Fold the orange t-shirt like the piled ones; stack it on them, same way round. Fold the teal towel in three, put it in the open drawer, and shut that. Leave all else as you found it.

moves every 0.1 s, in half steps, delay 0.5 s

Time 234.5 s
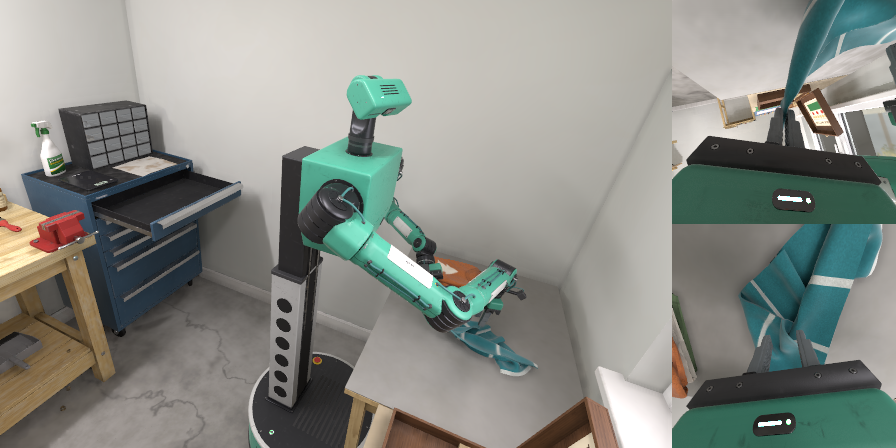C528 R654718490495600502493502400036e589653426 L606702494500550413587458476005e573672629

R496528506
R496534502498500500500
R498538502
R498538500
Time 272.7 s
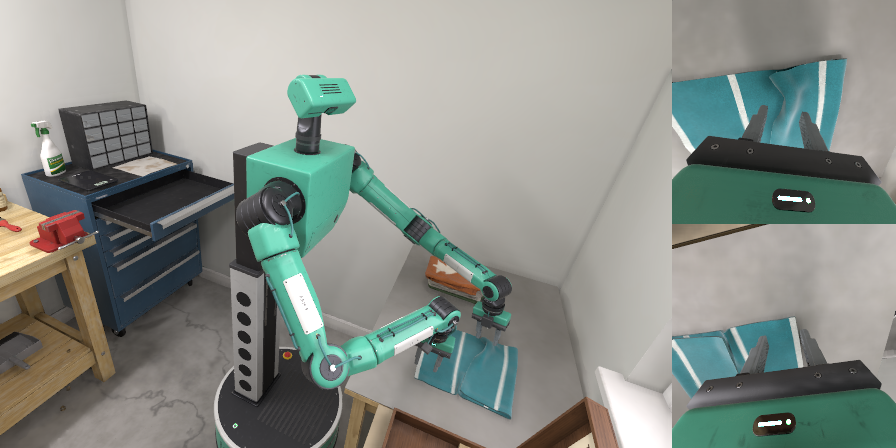C528 R595723439499600500409500541048e512680399 L659724473515599493573484434048e598664554

L498516504502492506500
L496530508501488512500
L493536510503486514500
L495534512503486514500
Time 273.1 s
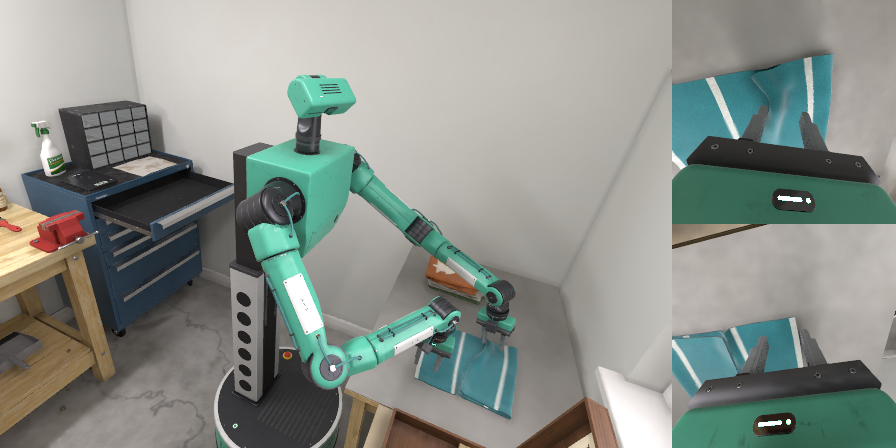C528 R595723439499600500409500541048e512680399 L662726470518598492570482431048e598663551

L496520506502490508500
L498504504
hold
L498496502500500500500
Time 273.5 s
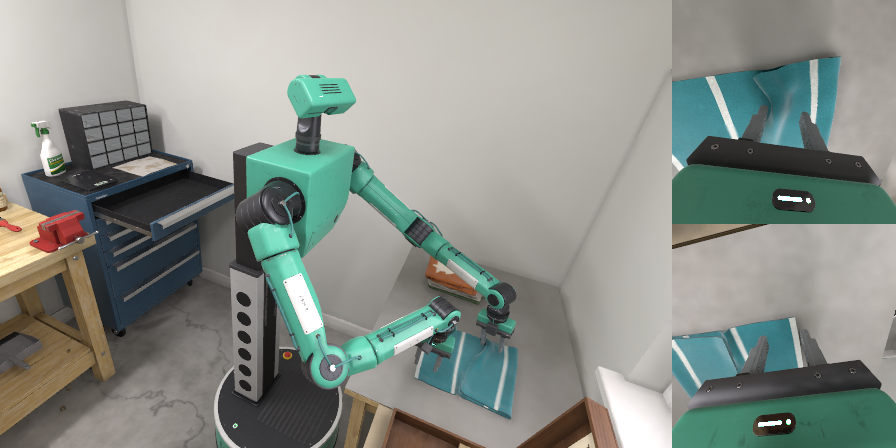C528 R595723439499600500409499541048e512680399 L662729471513599494574486435048e598663548

L498498502
L498498500500500500460
L498498500500500500460
L498498502500500500464
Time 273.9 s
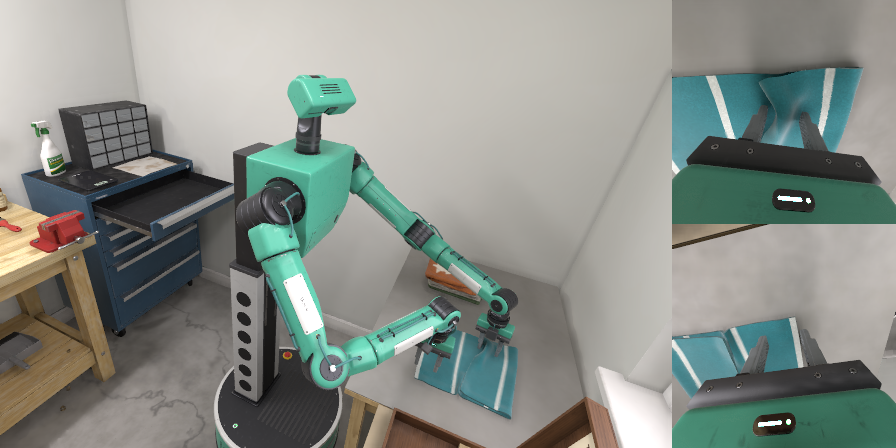C528 R595723439499600500409499541048e512680399 L662734472507600496579492440048e597663544

hold
hold
hold
hold
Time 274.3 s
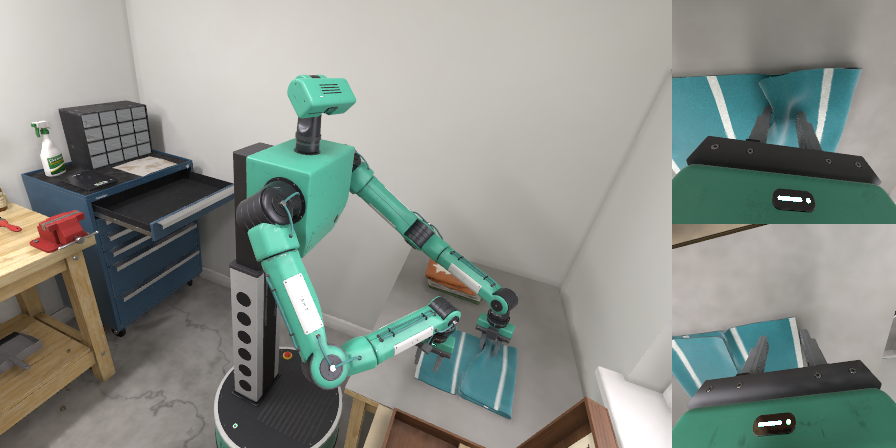C528 R595723439499600500409499541048e512680399 L662734472507600496579492440025e597663544

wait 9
L498496500
L500496500
hold
hold
L498496502500500498500
L496486502498498494500
L496474502495494488500
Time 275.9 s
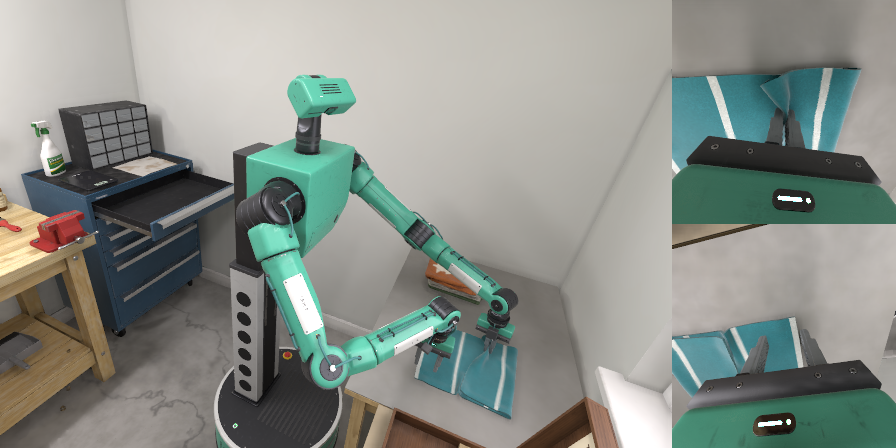C528 R595723439499600500409499541048e512680399 L662734472507600496579492440005e597663544

L498464502491492481500
L500462502489492477500
L502462500487492477500
L502464498487492477500
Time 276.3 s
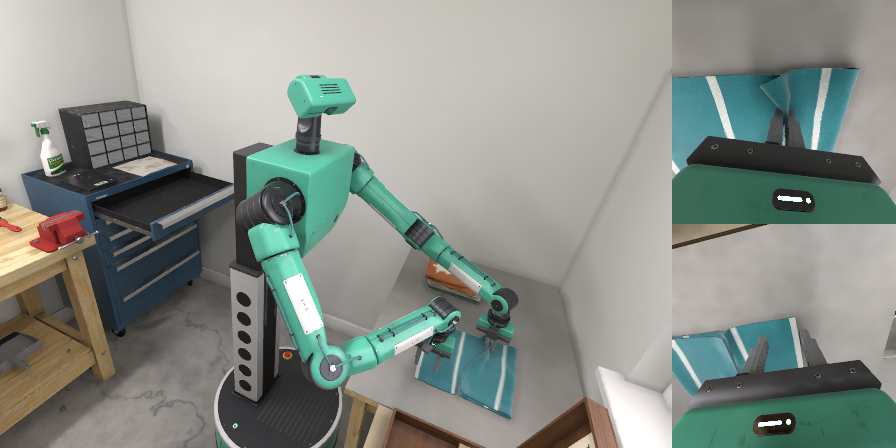C528 R595723439499600500409499541048e512680399 L662734472508600496579491440005e597663544

L502472498489494479500
L502478498491496483500
hold
hold
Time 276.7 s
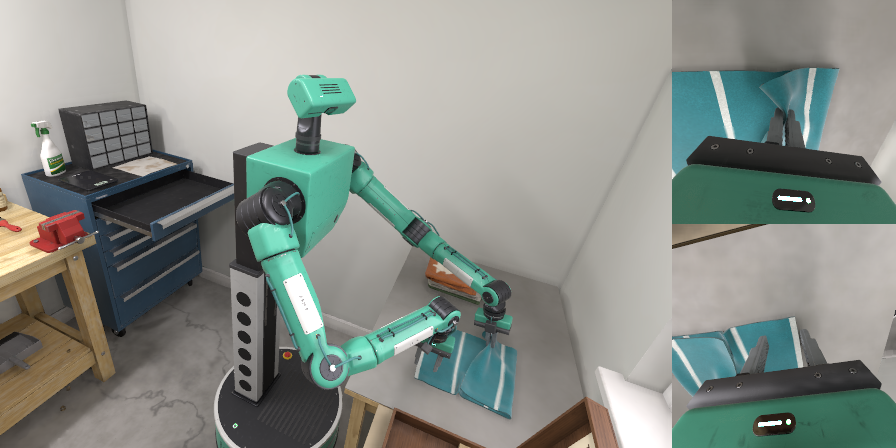C528 R595723439499600500409499541048e512680399 L662728472520598491580479445005e597666553

L498498500500500498500
hold
hold
hold
